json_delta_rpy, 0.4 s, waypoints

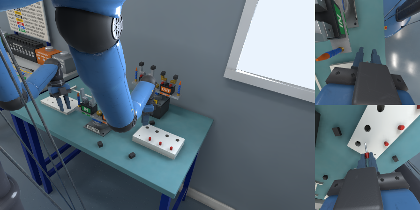R 540 -102 102, 0 0 -100, -69 -72 0, 11. L 400 304 103, -10 -32 -94, -96 29 0, 25. Base. Camera -228 -509 779, 76 35 -55, 47 -88 10

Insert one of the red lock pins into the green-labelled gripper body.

{"right": {"position": {"x": 0.0, "y": 0.3, "z": 0.1}, "grip": 0.00}, "left": {"position": {"x": 0.0, "y": 0.3, "z": -0.1}}, "base": {"forward": 8.4, "left": 52.0, "turn_left": 0.0}}
